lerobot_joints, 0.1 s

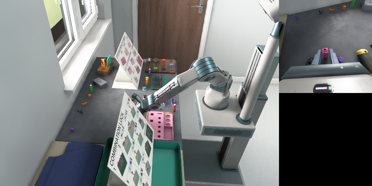R joints -61 48 -45 118 16 -12 34, 619 156 44, 73 -16 -67, -21 -98 0, 27. Torso joints 470. Base. Camera 453 1161 1005, 7 -79 -61, -100 -8 0
{"j1.pos": -61.3, "j2.pos": 48.2, "j3.pos": -44.8, "j4.pos": 118.1, "j5.pos": 15.7, "j6.pos": -11.9, "j7.pos": 33.9, "grip.pos": 25, "t1.pos": 469.7, "forward.pos": 0.0, "left.pos": 0.0, "turn_left.pos": 0.0}

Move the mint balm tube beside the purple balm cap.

{"j1.pos": -61.7, "j2.pos": 47.3, "j3.pos": -45.4, "j4.pos": 118.2, "j5.pos": 15.5, "j6.pos": -11.3, "j7.pos": 33.6, "grip.pos": 25, "t1.pos": 469.9, "forward.pos": 0.0, "left.pos": 0.0, "turn_left.pos": 0.0}
